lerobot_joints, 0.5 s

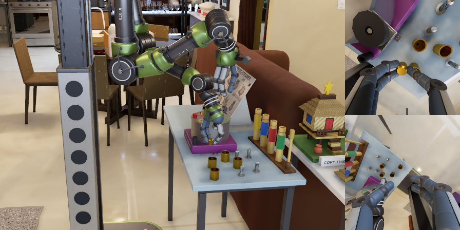R joints 21 -6 130 37 -102 129, 411 -282 1121, 0 0 -100, -71 -71 0, 34, tips 0 -27 145, 12 25 147, -12 25 146. L joints -43 5 73 8 -41 167, 409 -94 855, -3 4 -100, 62 -78 -5, 12, tips 0 16 145, 12 -15 146, -12 -13 146. Torso joints 821. Base. Camera 103 -1559 1501, 9 94 -34, 100 -9 1
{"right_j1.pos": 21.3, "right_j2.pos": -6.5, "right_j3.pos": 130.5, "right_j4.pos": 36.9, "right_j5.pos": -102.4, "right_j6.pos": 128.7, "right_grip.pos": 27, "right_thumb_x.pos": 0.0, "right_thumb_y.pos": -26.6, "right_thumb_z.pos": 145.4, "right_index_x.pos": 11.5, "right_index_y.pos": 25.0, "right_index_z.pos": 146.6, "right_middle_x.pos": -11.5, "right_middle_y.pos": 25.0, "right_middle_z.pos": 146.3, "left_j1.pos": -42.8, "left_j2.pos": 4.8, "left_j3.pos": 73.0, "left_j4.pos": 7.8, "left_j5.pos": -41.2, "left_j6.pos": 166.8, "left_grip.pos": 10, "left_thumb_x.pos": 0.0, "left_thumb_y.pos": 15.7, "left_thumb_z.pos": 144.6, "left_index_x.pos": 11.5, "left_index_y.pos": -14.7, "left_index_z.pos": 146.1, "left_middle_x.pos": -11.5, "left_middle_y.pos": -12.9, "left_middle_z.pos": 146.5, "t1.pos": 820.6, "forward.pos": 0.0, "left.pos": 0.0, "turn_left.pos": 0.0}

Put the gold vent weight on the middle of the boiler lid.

{"right_j1.pos": 21.3, "right_j2.pos": -6.4, "right_j3.pos": 130.4, "right_j4.pos": 36.8, "right_j5.pos": -102.4, "right_j6.pos": 128.7, "right_grip.pos": 27, "right_thumb_x.pos": 0.0, "right_thumb_y.pos": -27.0, "right_thumb_z.pos": 145.9, "right_index_x.pos": 11.5, "right_index_y.pos": 25.4, "right_index_z.pos": 147.1, "right_middle_x.pos": -11.5, "right_middle_y.pos": 25.0, "right_middle_z.pos": 146.3, "left_j1.pos": -32.9, "left_j2.pos": -4.8, "left_j3.pos": 100.1, "left_j4.pos": 10.1, "left_j5.pos": -60.8, "left_j6.pos": 162.4, "left_grip.pos": 0, "left_thumb_x.pos": 0.0, "left_thumb_y.pos": 6.8, "left_thumb_z.pos": 141.6, "left_index_x.pos": 11.5, "left_index_y.pos": -7.5, "left_index_z.pos": 143.8, "left_middle_x.pos": -11.5, "left_middle_y.pos": -4.9, "left_middle_z.pos": 143.6, "t1.pos": 820.6, "forward.pos": 0.1, "left.pos": 0.1, "turn_left.pos": 0.0}
